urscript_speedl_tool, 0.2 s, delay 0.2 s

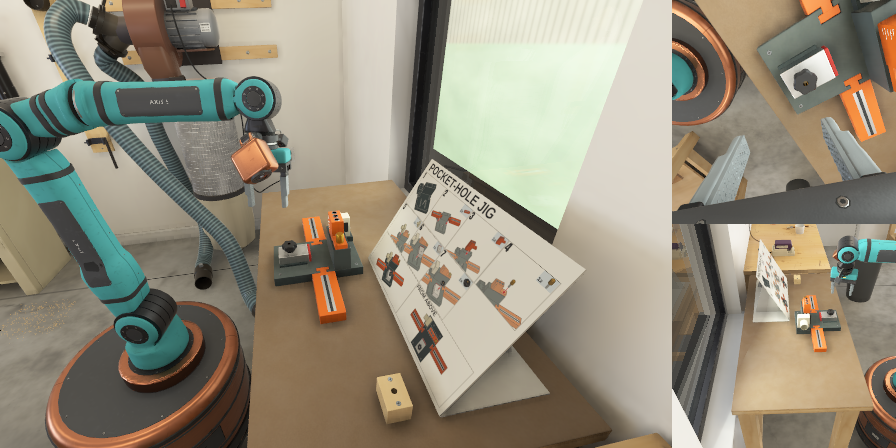R -172 321 666, -3 98 -18, 99 0 -12, 70. Camera 512, -2 50 86, 100 4 0

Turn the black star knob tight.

speedl(in_tool([0.000, 0.000, 0.000, 0.00, 0.00, 0.00]), a=5)
rq_move(92)
